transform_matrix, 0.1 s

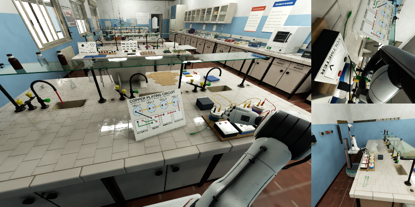R 558 -506 1036, 84 -29 -46, 36 93 7, 0, tips 25 53 154, 26 80 157, 9 64 89, -15 61 79, -31 59 72. Base. Camera 27 138 1599, 80 -15 -58, -18 -98 0
matrix: -0.411 0.361 0.837 0.558 0.226 0.930 -0.290 -0.506 -0.883 0.070 -0.464 1.036; gripper: 0.000; thumb: 0.025 0.053 0.154; index: 0.026 0.080 0.157; middle: 0.009 0.064 0.089; ring: -0.015 0.061 0.079; little: -0.031 0.059 0.072
base: 0.000 0.000 0.000

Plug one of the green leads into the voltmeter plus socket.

matrix: -0.410 0.361 0.837 0.558 0.226 0.930 -0.290 -0.507 -0.883 0.070 -0.463 1.031; thumb: 0.026 0.060 0.151; index: 0.027 0.072 0.153; little: -0.030 0.059 0.072
